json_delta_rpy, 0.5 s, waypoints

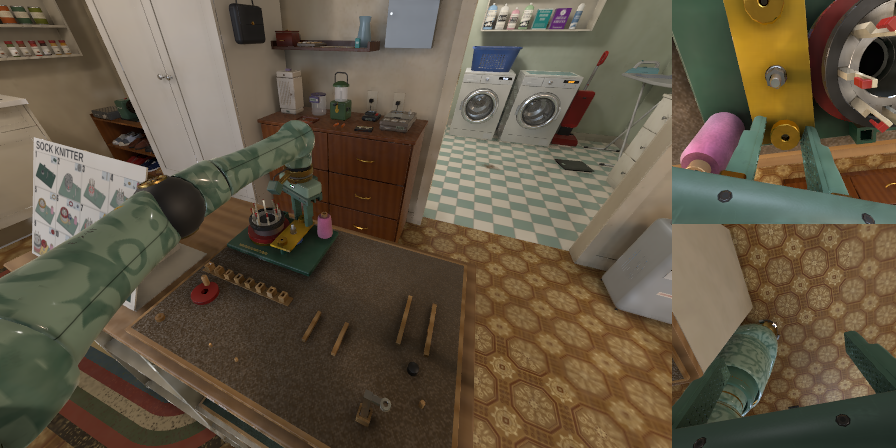R 402 -363 232, -1 0 -100, 0 -100 0, 110. L 666 342 69, 0 0 -100, 37 93 0, 34. Base. Camera 198 35 469, 73 33 -60, 41 -91 0

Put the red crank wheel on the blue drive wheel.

{"right": {"position": {"x": -0.2, "y": 0.0, "z": 0.2}}, "left": {"position": {"x": -0.2, "y": 0.1, "z": 28.2}, "rotation": {"roll": 0.0, "pitch": 0.0, "yaw": -0.2}}, "base": {"forward": 0.1, "left": -0.1, "turn_left": 0.0}}
